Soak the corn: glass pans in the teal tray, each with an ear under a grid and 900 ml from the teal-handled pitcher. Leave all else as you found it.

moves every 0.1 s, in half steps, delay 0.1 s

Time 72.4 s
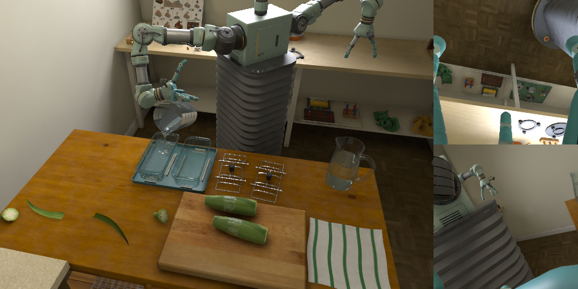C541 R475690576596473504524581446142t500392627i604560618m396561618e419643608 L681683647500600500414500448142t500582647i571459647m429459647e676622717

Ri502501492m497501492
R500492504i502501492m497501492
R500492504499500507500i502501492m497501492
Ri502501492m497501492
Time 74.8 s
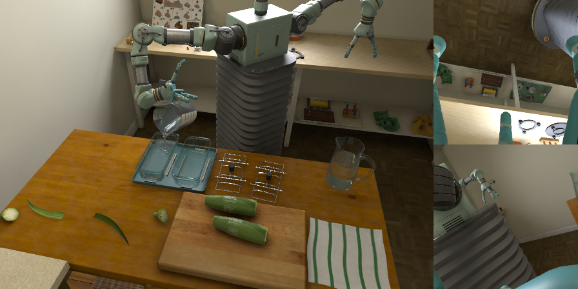C541 R474689575596472502526583451142t500392627i605560618m395560618e419643607 L681683647500600500414500448142t500582647i571459647m429459647e676623717

Ri502501493m497501493
R501494506i502501493m498501493
R503496510495500509500i502501493m498501493
R504498513492500511500i502501493m498501493
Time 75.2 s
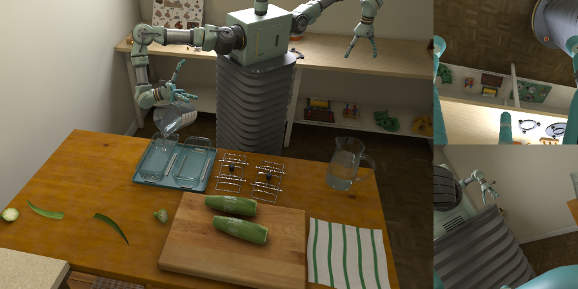C541 R474688575596471503526583450142t500392627i605560618m395560618e419643607 L681683647500600500414500448142t500582647i571459647m429459647e676622717

R506498517488500512500i502501493m497501493
R510500520486502513500i502501493m497501493e500484522
R510502520485502514500i502501493m497501493e500486522
R507502519486500513500i503501493m497501493e501484520
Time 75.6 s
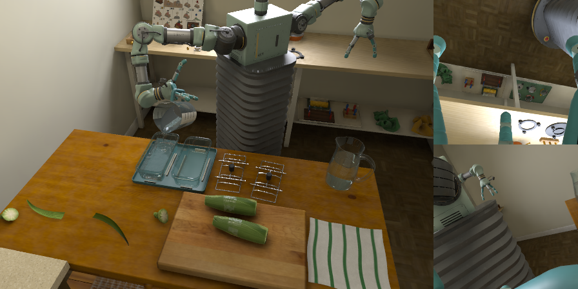C541 R475689577597474504524581446142t500392627i604560618m395560618e419643608 L680683647500600501414500448142t500582647i571459647m429459647e676623717

R505500515488500512500i503501493m497501493e502484513
R503498512490500512500i503501493m498501493e502484513
R503498510492500511500i502501493m498501493e501486515
Ri502501493m498501493e501488511
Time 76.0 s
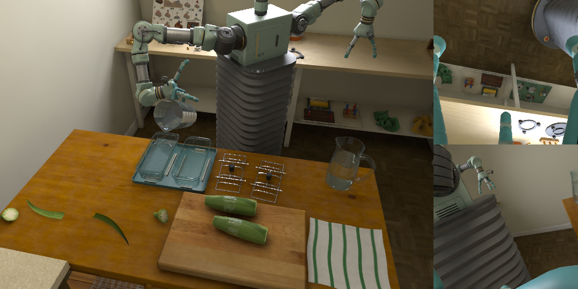C541 R476691579597478505521578441142t500392627i605560618m395560618e419642610 L681683647500600500414500448142t500582647i571459647m429459647e676623717

Ri502501493m498501493
Ri502501493m498501493
Ri502501493m498501493
Ri502501493m498501493
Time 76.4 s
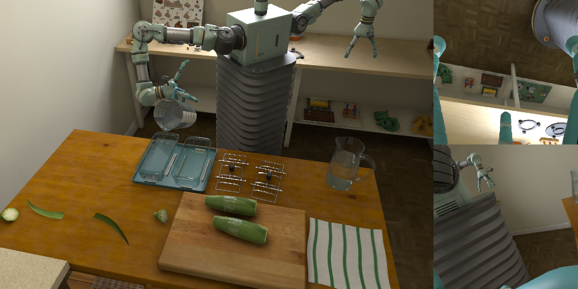C541 R476691579598479505520577439142t500392627i605560618m395560618e419642611 L681683647500600500414500448142t500582647i571459647m429459647e676622717

Ri502501493m497501493
Ri502501493m497501493
Ri502501493m497501493
Ri502501493m498501493
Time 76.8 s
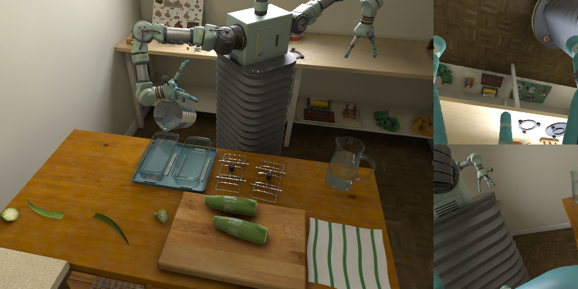C541 R476691579598479505520577439142t500392627i605560618m395560618e419642611 L681683647500600500414500448142t500582647i571459647m429459647e676623717

Ri502501493m498501493
Ri502501493m498501493
Ri502501493m498501493
Ri502501493m498501493
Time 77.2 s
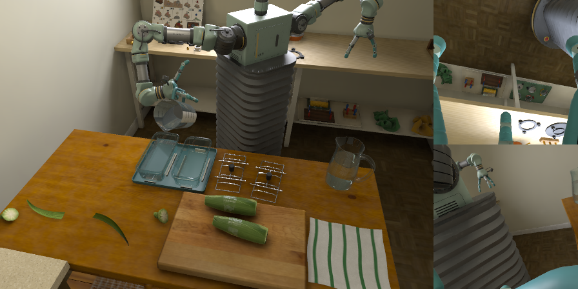C541 R476691579598479505520577439142t500392627i605560618m395560618e419642611 L681683647500600500414500448142t500582647i571459647m429459647e676623717

Ri502501493m498501493
R506494504i502501493m498501493
R512494503i502501493m498501493
R522492500i502501493m498501493
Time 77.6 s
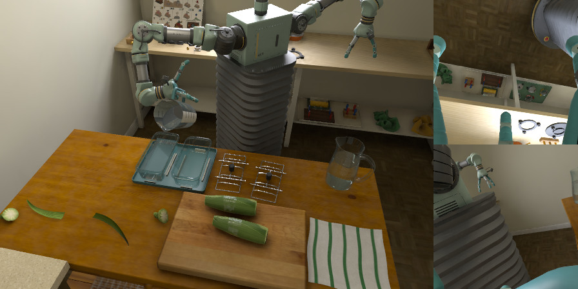C541 R476691579598479505520577439142t500392627i605560618m395560618e419642611 L681683647500600500414500448142t500582647i571459647m429459647e676623717

R532492498i502501493m498501493
R544492494i502501493m498501493
R552494493i502501493m497501493
R560494491497498508500i502501493m497501493
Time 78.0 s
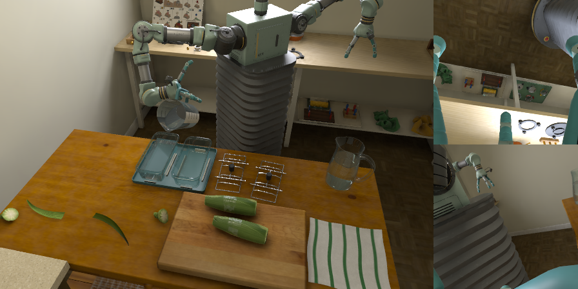C541 R481691578598479505520577440142t500392627i605560618m396561618e419642608 L680683647500600500414500448142t500582647i571459647m429459647e676622717

R566494490i502501493m497501493e504492480
R568494489i502502493m498501493e504492480
R570492488i502502493m498501493e505496482
R568494489i502501493m498501493e504496480
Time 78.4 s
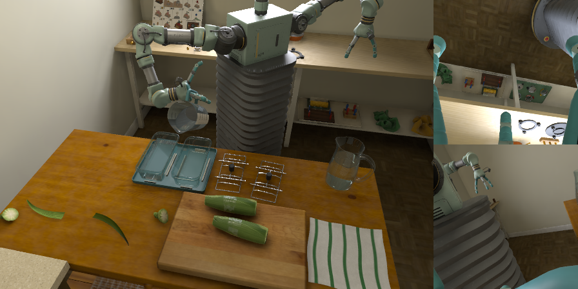C541 R493691576598479506521577440142t500392627i605560618m395560618e420642603 L681683647500600501414500448142t500582647i571459647m429459647e676622717

R568494489i502501493m498501493e504500480
R562492490i502501493m497501493
R556494493i502501493m497501493
R548494494i503501493m497500493
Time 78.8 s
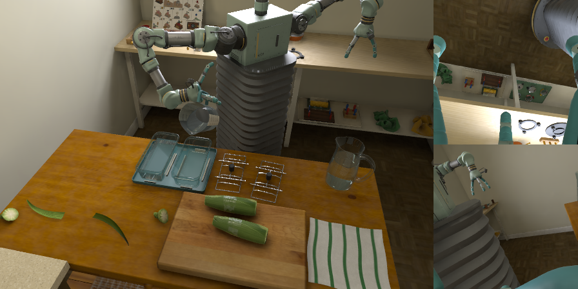C541 R505691573598479506521577440142t500392627i604561618m396560618e421645597 L681683647500600500414500448142t500582647i571459647m429459647e676623717

R538494497499500507500i503500493m498501493
R527492496i503500493m498501493
R516490497501502506500i502501493m498501493
R507490496503502505500i502501493m498501493
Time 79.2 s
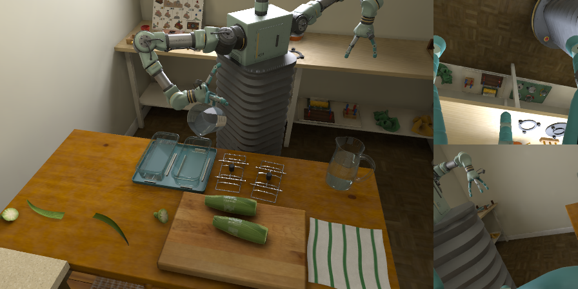C541 R513691571597479506521578440142t500392627i605560618m395560618e422647592 L681683647500600500414500448142t500582647i571459647m429459647e676623717

R500490496504502505500i502501493m498501493
R497488495506500504500i502501493m498501493
R496488493507500501500i502501493m498501493
R496488491507500501500i502501493m498501493
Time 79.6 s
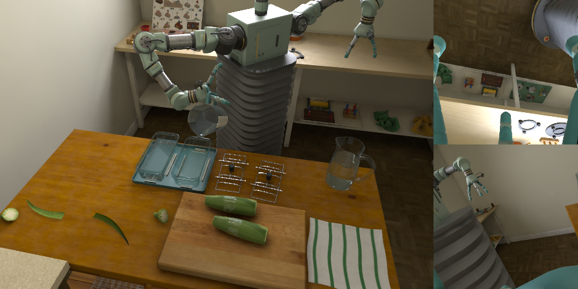C541 R514690569597477504521579443142t500392627i605560618m395560618e422647591 L681683647500600500414500448142t500582647i571459647m429459647e676623717

R496488491509498500500i502501493m498501493
R496486491510498502500i502501493m498501493
R496488491510498502500i502501493m498501493
R495490494508500503500i502501493m498501493
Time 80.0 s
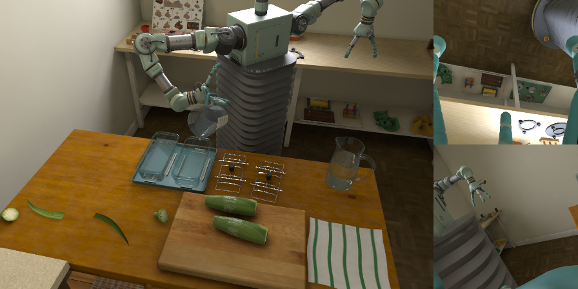C541 R513689567596473504525582449142t500392627i605560618m396561618e423648590 L681683647500600500414500448142t500582647i571459647m429459647e676623717

R496492495506500504500i502501493m498501493
R498492496i502501493m497500493
R499492498502500504500i502501493m497500493
R500492500i502501493m497500493
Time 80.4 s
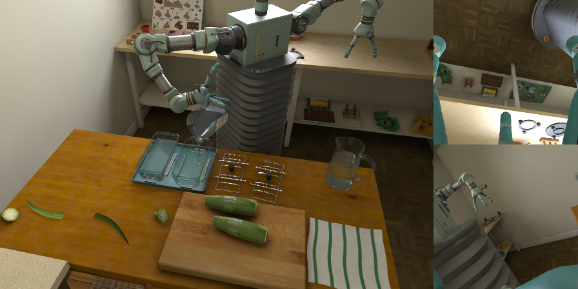C541 R512688565596471502527584453142t500392627i605560618m396561618e423648589 L681683647500600500414500448142t500582647i571459647m429459647e676623717

Ri502501493m498501493
R501492502501500506500i502502493m498501493
R501494502503500505500i502502493m498501493
R498494501i502501493m498501493
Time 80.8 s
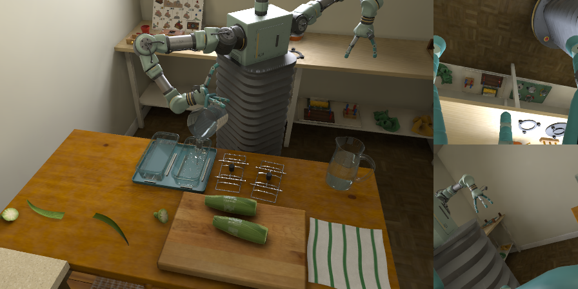C541 R511688564595470502528584454142t500392627i605560618m395560618e423648589 L681683647500600500414500448142t500582647i571459647m429459647e676623717

Ri502501493m498501493
R500492500501498506500i502501493m498501493
Ri502501493m498501493
R501492502i502501493m498501493
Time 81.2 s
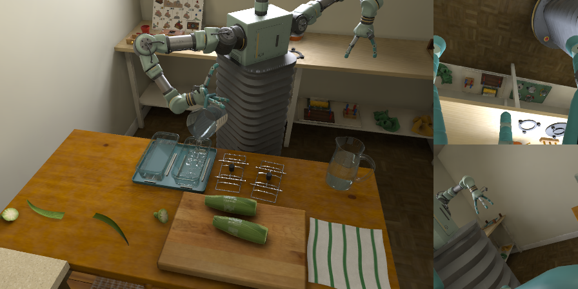C541 R511688564595470502528585455142t500392627i604561618m395560618e423648588 L681683647500600500414500448142t500582647i571459647m429459647e676623717

R499494503502500504500i502501493m498501493
R499494503i502501493m498501493
R501494502i503501493m498500493
R501492502501500506500i503500493m497500493
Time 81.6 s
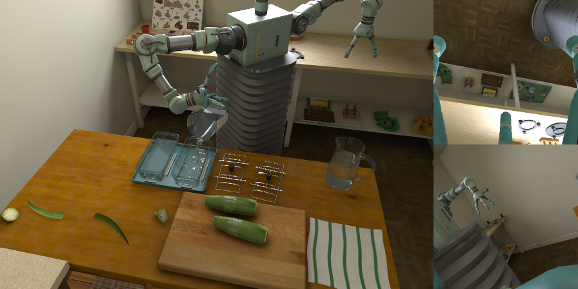C541 R511687564595469502529585457142t500392627i604561618m396561618e423648588 L681683647500600500414500448142t500582647i571459647m429459647e676623717

R500492500503500505500i503500493m497500493
Ri502501493m498501493
Ri502501493m498501493
R501494502500500504500i502501493m498501493
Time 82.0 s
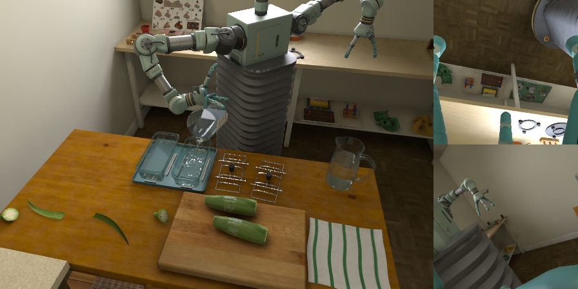C541 R511687563595469501529586458142t500392627i605560618m395560618e423648588 L681683647500600500414500448142t500582647i571459647m429459647e676623717

R500492500502500504500i502501493m498501493
Ri502501493m498501493
Ri502502493m498501493
Ri502502493m498501493
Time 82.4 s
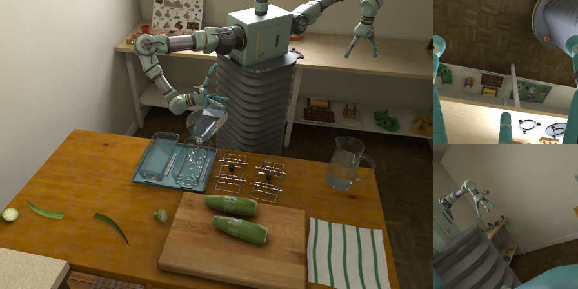C541 R511687562595468501530586459142t500392627i605560618m396560618e423648588 L681683647500600500414500448142t500582647i571459647m429459647e676623717

Ri502502493m498500493
Ri502501493m498500493
R500496504i502501493m498500493
Ri502501493m498501493
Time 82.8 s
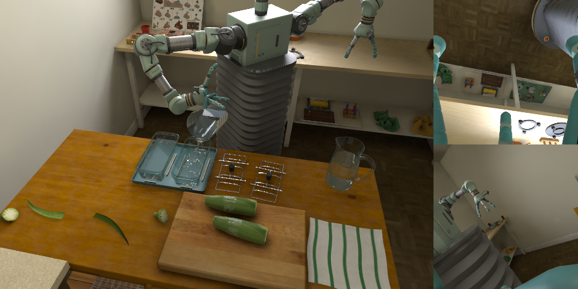C541 R511687562595468501530586459142t500392627i604561618m395560618e423648588 L681683647500600500414500448142t500582647i571459647m429459647e676623717

Ri502501493m498501493
R500492500502498504500i502501493m498501493
R499492498504498505500i502501493m498501493
R499492498504500505500i502501493m498500493
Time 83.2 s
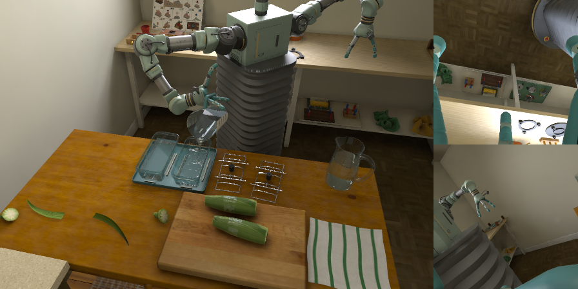C541 R511687562595468501530586459142t500392627i604561618m395560618e423648588 L681683647500600500414500448142t500582647i571459647m429459647e676623717

R497494499i502501493m498500493
R498494501502500504500i502500493m498500493
R498494501502500504500i503500493m498501493e496498511
R500494500502500504500i502500493m498501493
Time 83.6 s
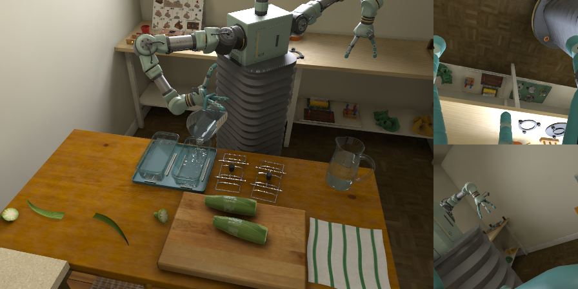C541 R510686561595467500530587461142t500392627i604561618m395560618e423648588 L681683647500600500414500448142t500582647i571459647m429459647e676623717

R500492500i502501493m498501493
R500494500502500504500i502501493m498501493
R500494500i502502493m498501493
R500494500502500504500i502502493m498501493
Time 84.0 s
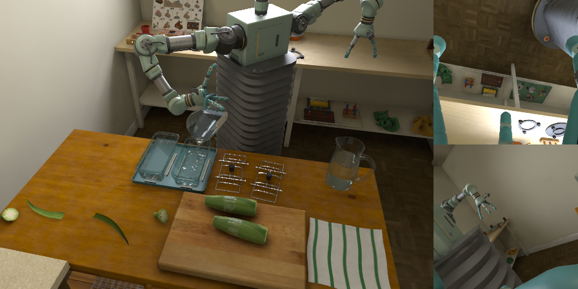C541 R510686561594467500531587462142t500392627i605560618m395560618e423649588 L681683647500600500414500448142t500582647i571459647m429459647e676623717

R498494501502500504500i502502493m498500493
R498492501i502501493m498500493
R500492500502500504500i502501493m498500493
R501492502504500503500i502501493m498501493
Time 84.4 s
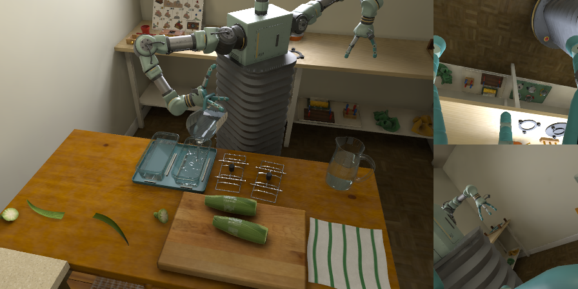C541 R510686560594466500531587463142t500392627i604560618m395560618e423649588 L681683647500600500414500448142t500582647i571459647m429459647e676623717

R501492502i502501493m498501493
R500494500i502501493m498501493
R500494500502500504500i502501493m498501493
R498494501i502501493m498501493
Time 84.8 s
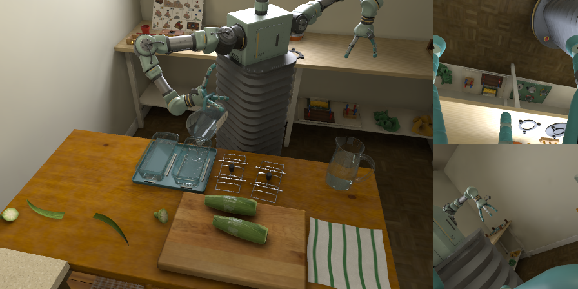C541 R509686560594465499532588464142t500392627i605560618m395560618e423649588 L681683647500600500414500448142t500582647i571459647m429459647e676623717

R498492501504500503500i502501493m498501493
Ri502501493m498500493
R500492500i502501493m498500493
R500494500502500504500i502501493m498500493
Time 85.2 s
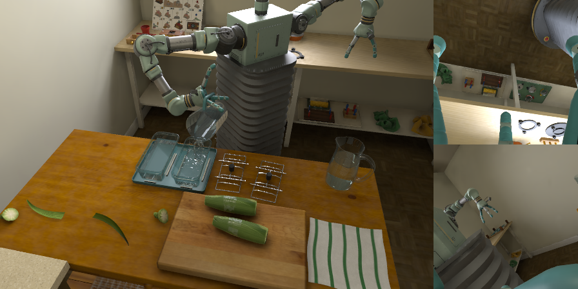C541 R509685559594465499533588466142t500392627i605560618m396561618e423649588 L681683647500600500414500448142t500582647i571459647m429459647e676623717

R500494500i502501493m498501493
R500494500504500503500i502501493m498501493
Ri502501493m498501493
R498494501i502501493m498501493
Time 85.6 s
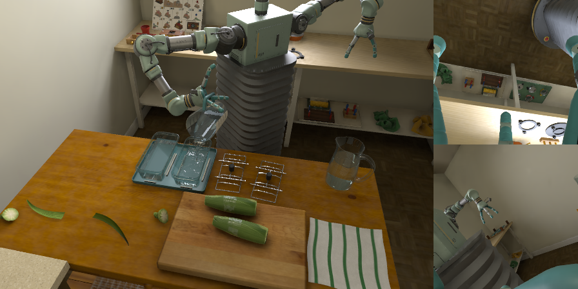C541 R509685559594465498533588466142t500392627i605560618m395560618e423649588 L681683647500600500414500448142t500582647i571459647m429459647e676623717

R498494501502500504500i502501493m498501493
R498492501i502501493m498501493
R500492500504500503500i502501493m498501493
Ri502501493m498501493
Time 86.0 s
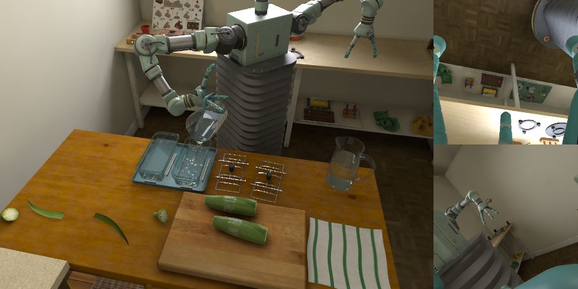C541 R509685558593464498533589467142t500392627i605560618m395560618e423649588 L681683647500600500414500448142t500582647i571459647m429459647e676623717

R500494500i502501493m498500493
R500494500504500503500i502501493m498500493
R500494500i502501493m498500493
R498494501i502501493m498501493
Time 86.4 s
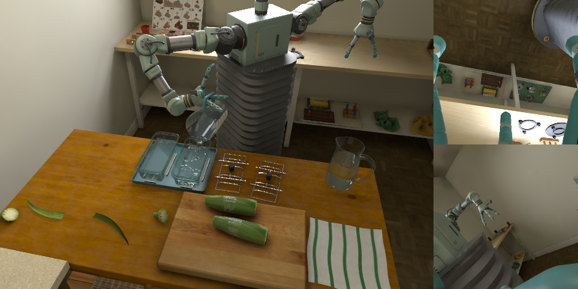C541 R509684557593464497533589469142t500392627i605560618m395560618e423649588 L681683647500600500414500448142t500582647i571459647m429459647e676623717

R498494501i502501493m498501493
R498494501502500504500i502501493m498501493
R500494500504500503500i502501493m498501493
R500494500i502501493m498501493
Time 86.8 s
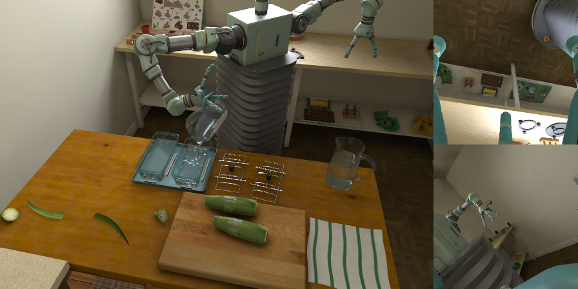C541 R508684557593464497534589470142t500392627i605560618m395560618e423648588 L681683647500600500414500448142t500582647i571459647m429459647e676623717

R500494500i502501493m498501493
R498494501501500502500i502501493m498501493
R498494501503500501500i502501493m498501493
R500494500i502501493m498501493
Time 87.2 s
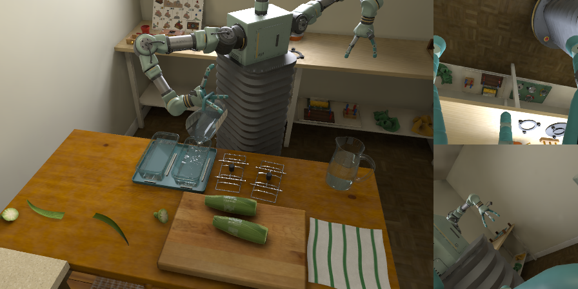C541 R508684556593464497534589471142t500392627i605560618m395560618e423648587 L681683647500600500414500448142t500582647i571459647m429459647e676623717

R500494500i502501493m498501493
R500494500502500504500i502501493m498500493
Ri502501493m498500493
Ri502501493m498500493
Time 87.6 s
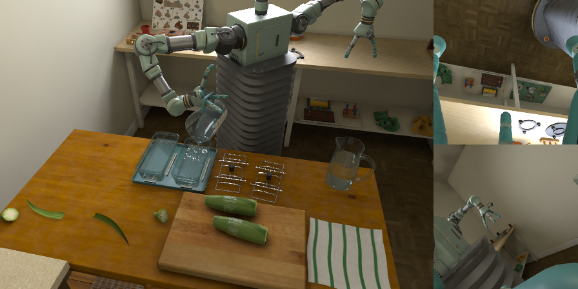C541 R508683556593463496535589472142t500392627i605560618m396561618e423649587 L681683647500600500414500448142t500582647i571459647m429459647e676623717

Ri502501493m498501493
Ri502501493m498501493
Ri502501493m498501493
Ri502501493m498501493
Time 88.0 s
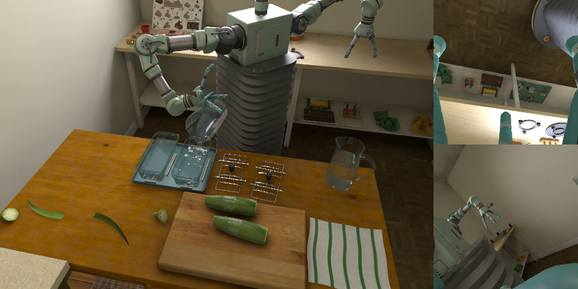C541 R508683556593463496534590472142t500392627i605560618m395560618e423648587 L681683647500600500414500448142t500582647i571459647m429459647e676623717

Ri502501493m498501493
Ri502501493m498501493
R499494503503500501500i502501493m498501493
R498492501i502501493m498501493
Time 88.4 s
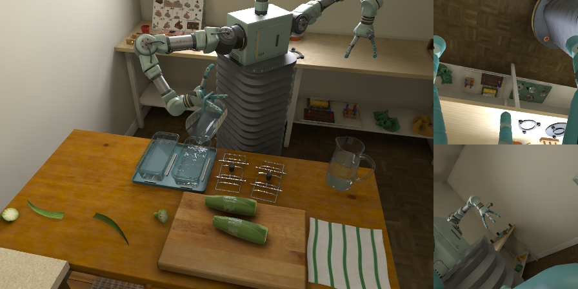C541 R508683556593463496534590472142t500392627i605560618m395560618e423648587 L681683647500600500414500448142t500582647i571459647m429459647e676623717

R497492499i502501493m498501493
R499492498504500503500i502501493m498501493
Ri502501493m498501493
R500494500503500501500i502501493m498501493
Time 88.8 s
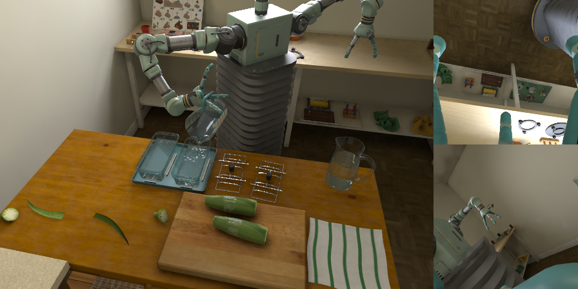C541 R508683555593463496535590473142t500392627i605560618m395560618e423648588 L681683647500600500414500448142t500582647i571459647m429459647e676623717

R498494501503500501500i502501493m498501493
R498494501i502501493m498501493
R500492500i502501493m498501493
R500492500503500501500i502501493m498501493
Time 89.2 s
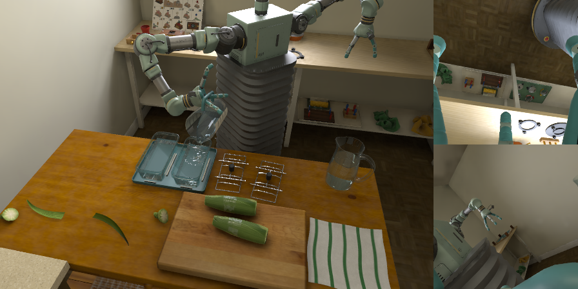C541 R507682555592462495535590474142t500392627i605560618m396561618e423648587 L681683647500600500414500448142t500582647i571459647m429459647e676623717

Ri502501493m498501493
R498494501i502501493m498500493
Ri502501493m498500493
R498494501503500501500i502501493m498500493
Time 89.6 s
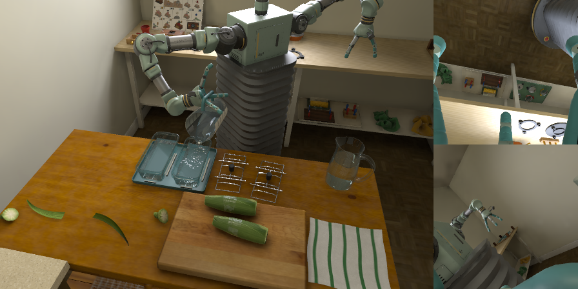C541 R507682554592462495536590475142t500392627i605560618m396561618e423648587 L681683647500600500414500448142t500582647i571459647m429459647e676623717

Ri502501493m498501493
R500496500i502501493m498501493
R500496500i502501493m498501493
R500494500i502501493m498501493
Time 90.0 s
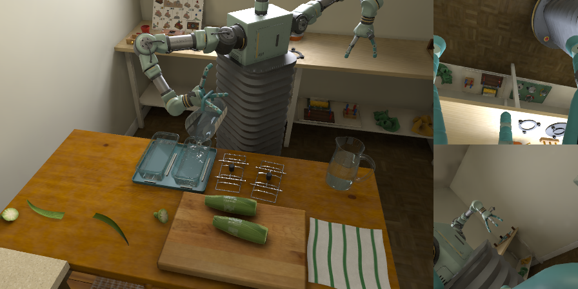C541 R507681554592461495536590476142t500392627i605560618m395560618e423648587 L681683647500600500414500448142t500582647i571459647m429459647e676623717

R498494501503500501500i502501493m498501493
R498494501i502501493m498501493
Ri502501493m498501493
R500494500i502501493m498501493
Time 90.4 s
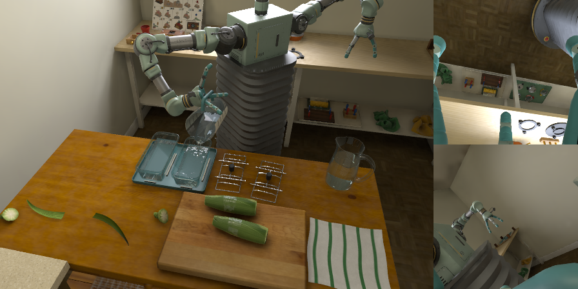C541 R507681553592461494537590477142t500392627i605560618m395560618e423648587 L681683647500600500414500448142t500582647i571459647m429459647e676623717

R500494500504500503500i502501493m498501493
Ri502501493m498501493
R498496501503500501500i502501493m498501493
R498494501i502501493m498501493
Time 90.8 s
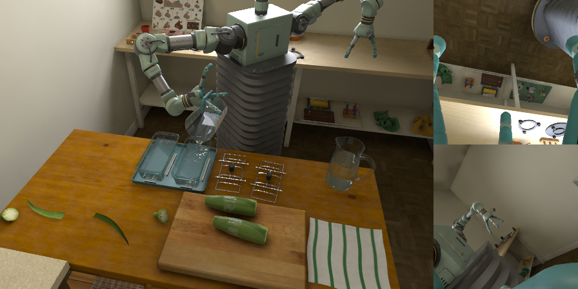C541 R507681553592461494537590478142t500392627i605560618m395560618e423648587 L681683647500600500414500448142t500582647i571459647m429459647e676623717

R497494499503500501500i502501493m498501493
Ri502501493m498501493
R500496500i502501493m498501493
R500494500i502502493m499501493
